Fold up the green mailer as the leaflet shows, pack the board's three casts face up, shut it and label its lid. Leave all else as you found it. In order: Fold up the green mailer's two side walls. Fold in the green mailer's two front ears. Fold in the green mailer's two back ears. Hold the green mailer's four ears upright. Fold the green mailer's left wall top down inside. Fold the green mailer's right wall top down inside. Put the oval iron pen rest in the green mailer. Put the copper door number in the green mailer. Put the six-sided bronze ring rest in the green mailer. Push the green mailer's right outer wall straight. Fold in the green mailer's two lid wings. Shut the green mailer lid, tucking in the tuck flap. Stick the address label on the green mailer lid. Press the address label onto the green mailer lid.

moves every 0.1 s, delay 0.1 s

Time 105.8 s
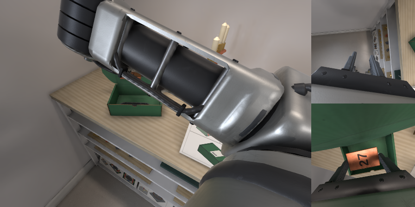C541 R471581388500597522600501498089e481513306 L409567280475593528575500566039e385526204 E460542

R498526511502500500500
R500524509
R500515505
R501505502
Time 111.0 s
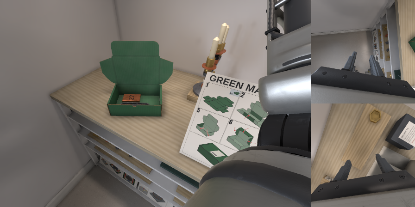C541 R631576337524597505518500402073e555488328 L409567280475593528575500566039e385526204 E460542

R542524485501502498500
R542524485501502498500e541521494
R542523484500502499500e540524492
R542524484500502499500e538529491
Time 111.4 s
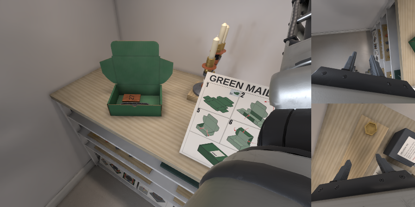C541 R651588330526597504514501401073e577500326 L409567280475593528575500566039e385526204 E460542

R542524485500502499500e536533490
R542524485500502499500
R542524485500502498500
R540522486500502498500
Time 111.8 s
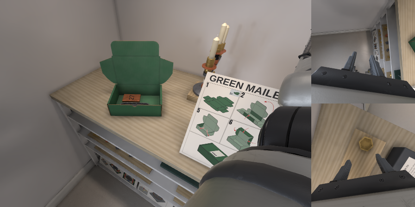C541 R667597324526597503512500401073e589511323 L409567280475593528575500566039e385526204 E460542

R525513492
R509504497
hold
hold
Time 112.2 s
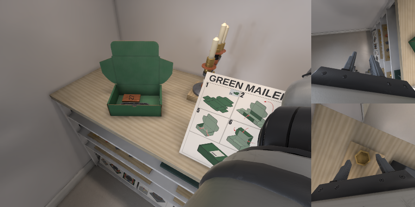C541 R678603320527596503510500401073e596523319 L409567280475593528575500566039e385526204 E460542

R499515502
R498528503
R499528502500499500500
R499520501
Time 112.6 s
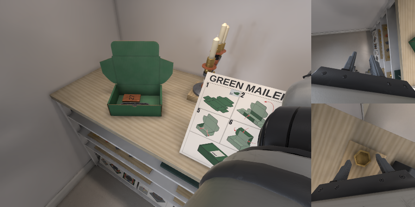C541 R678609321527596502510500400073e598525318 L409567280475593528575500566039e385526204 E460542

R499515500
R500513500500500500460
R501508501500500500460
R500503500500500500460
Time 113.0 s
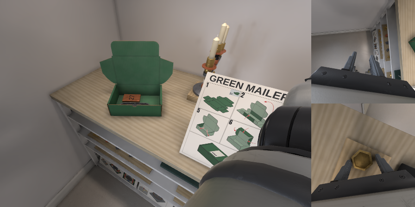C541 R678616321528596503511500401056e599529316 L409567280475593528575500566039e385526204 E460542

R499503499500501500490
R499500499500501500490
R499487500500500501490
R497471501
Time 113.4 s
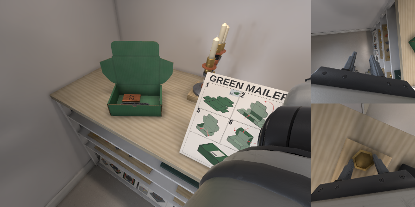C541 R677616321527596503510500401056e599528317 L409567280475593528575500566039e385526204 E460542

R488461505
R475461509500499500500
R461464514500498501500e469451515
R450466518500498501500e462449514
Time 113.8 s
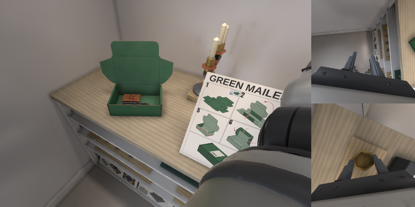C541 R670600324528596504512500401056e589511323 L409567280475593528575500566039e385526204 E460542

R445466520500498501500e455452512
R444466520499497502500e451459510
R443467520499497502500e448465508
R443467520500497502500e445469505
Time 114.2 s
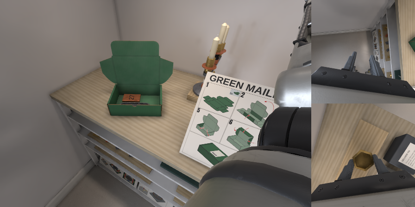C541 R647586332526596505515500401056e568493327 L409567280475593528575500566039e385526204 E460542

R443466521500498502500e443474501
R444466521500498502500
R444467520500497501500
R444468520500496501500
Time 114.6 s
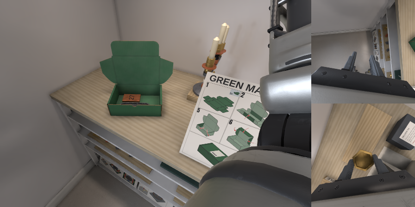C541 R623571340525597506519501402056e543483326 L409567280475593528575500566039e385526204 E460542

R442469520499492502500e444488485
R441471519499487502500e449487478
R439474517500480501500e453486471
R437477517500474501500e457487466
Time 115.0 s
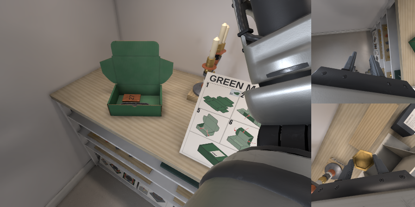C541 R601560347523597508530501405056e526480320 L409567280475593528575500566039e385526204 E460542

R436478516499471501500e463488464
R436478516499469502500e468490463
R436478516500468501500e473492464
R435479516500469501500e477494466
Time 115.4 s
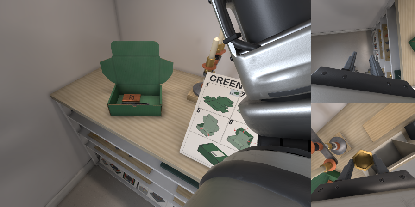C541 R574550353517597516566501425056e509475305 L409567280475593528575500566039e385526204 E460542

R435483517499470501500e482497471
R437489518499473501500e482504480
R440500521500479501500
R442511524500484501500
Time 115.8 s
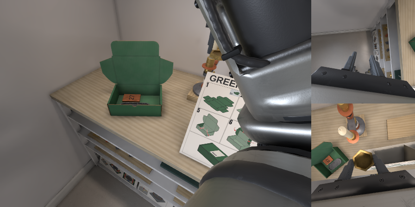C541 R544543361508598521593501463056e497476292 L409567280475593528575500566039e385526204 E460542

R445522526500490501500
R447530528500494501500e485521512
R449535528500494501500e487522515
R451537528501493500500e488524516
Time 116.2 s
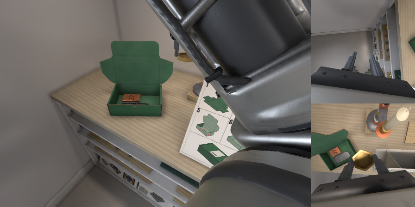C541 R523552370504598521597501475056e492482294 L409567280475593528575500566039e385526204 E460542

R454541528502492500500e489527517
R458544527504491500500e490529517
R463546526504490499500e492529517
R468546524504490499500e494529518
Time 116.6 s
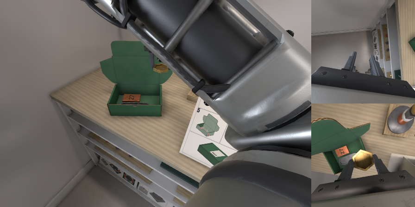C541 R503569381502597523599501487056e487494301 L409567280475593528575500566039e385526204 E460542

R478542519503493500500e496528516
R489537515502496500500e498526514
R497532512502498500500
R500528509
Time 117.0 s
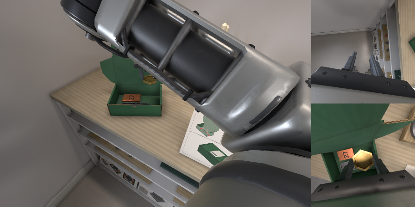C541 R493587389501596527600500498056e485506308 L409567280475593528575500566039e385526204 E460542

R500517505
R500506502
hold
hold
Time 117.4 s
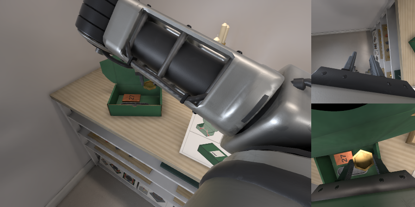C541 R493595391500596528600500498056e485512311 L409567280475593528575500566039e385526204 E460542

R500519501
R500538502
R500546501e503526512
R499540502e505523512
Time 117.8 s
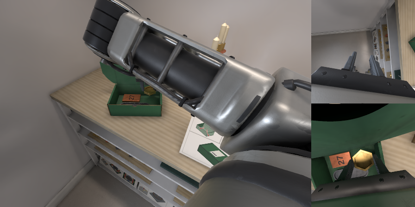C541 R493606392501596528600500498056e485517313 L409567280475593528575500566039e385526204 E460542

R499529501
R499518500
R500510500
R500509500500500500510
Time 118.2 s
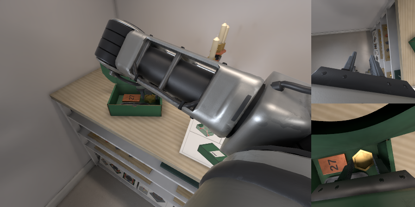C541 R492617392501596528600500498056e486525316 L409567280475593528575500566039e385526204 E460542

R500505500
hold
hold
hold
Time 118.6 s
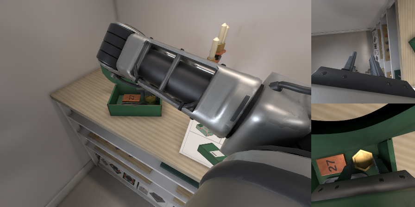C541 R492619392501596528600500498066e486526317 L409567280475593528575500566039e385526204 E460542

R500501500
R500496500
R500477500
R500455500
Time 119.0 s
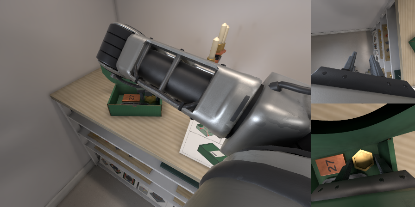C541 R492615392501596528600500498066e486524316 L409567280475593528575500566039e385526203 E460542

R499444499e497465489
R500443498e499465488
R500444497e499468486
R500447496e499473486
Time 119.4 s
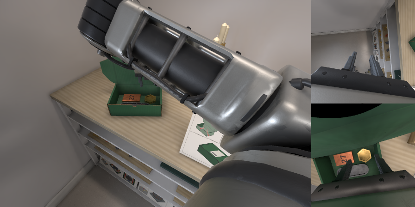C541 R492594392500596528600500498066e485512312 L409567280475593528575500566039e385526204 E460542

R500467497
R500489499
R500500500
hold
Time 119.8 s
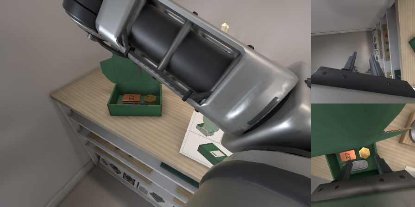C541 R492582390501596528600500498066e485505307 L409567280475593528575500566039e385526204 E460542

R501495498499502502500
R505471491496510513500
R508443483492520526497e525452496
R506429475488524533500e534443492
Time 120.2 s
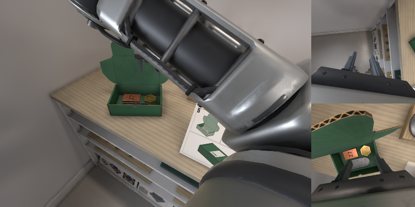C541 R494574388491597524599512488066e487501307 L409567280475593528575500566039e385526203 E460542

R504428472486525534496e535449488
R509434481487531531500e531460486
R519444495488539525500e525471488
R535462519494545514500e513488497
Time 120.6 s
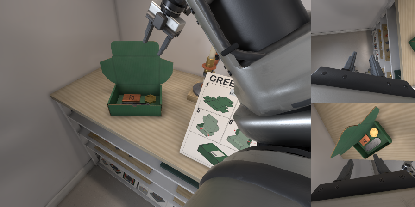C541 R499542380454586521562548438060e502477301 L409567280475593528575500566039e385526204 E460542

R549478542501548503497e500505507
R556485555509547495500e492515513
R558481559515544491500e488520515
R556468557522539488500e486523514
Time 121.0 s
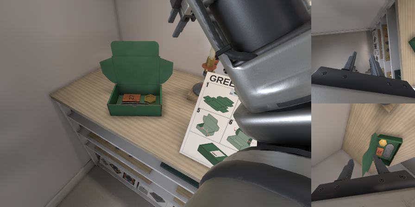C541 R518534397476584549517554417057e502479304 L409567280475593528575500566039e385526203 E460542

R550456554528534487500e485526512
R537442549534527486500e484526509
R524431542537521485497e484525507 L501500501500500500503
R507422532538514485500e484522503 L506502504498500498500
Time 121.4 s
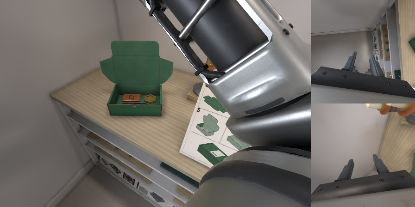C541 R538510421523549584495587450054e495491310 L409567280475593528575500566042e385526204 E460542

R491418523538507484500e486520501 L512505507496500496500
R477418513537502484500e487514497 L515506508495500496500
R468424504534498485500e491506494 L515506508495500496504
R471443498525497488500e493504495 L511504506496500497500
